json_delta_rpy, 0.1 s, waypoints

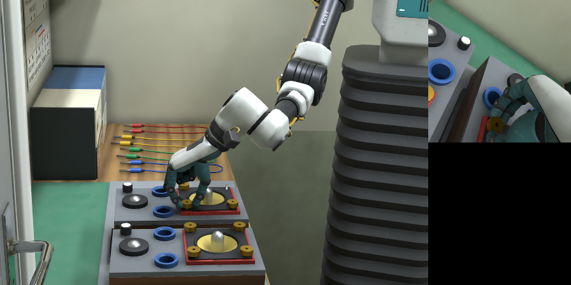R 561 -422 131, 0 0 -100, 18 -98 0, 15, tips 15 31 124, 24 61 125, 5 60 125, -10 40 58, -21 39 52. Base. Camera 1743 -95 697, -92 -21 -34, -24 97 4

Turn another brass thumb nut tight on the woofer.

{"arm": {"position": {"x": -0.4, "y": -0.8, "z": 0.1}, "rotation": {"roll": -0.1, "pitch": -0.1, "yaw": 22.3}, "grip": 0.24, "thumb": {"thumb_x": 0.9, "thumb_y": -3.7, "thumb_z": 0.2}, "index": {"index_x": 0.0, "index_y": 5.1, "index_z": 0.0}, "middle": {"middle_x": 0.0, "middle_y": 5.2, "middle_z": 0.0}, "ring": {"ring_x": 0.0, "ring_y": 0.1, "ring_z": 1.7}, "little": {"little_x": 0.2, "little_y": 0.0, "little_z": 0.8}}}
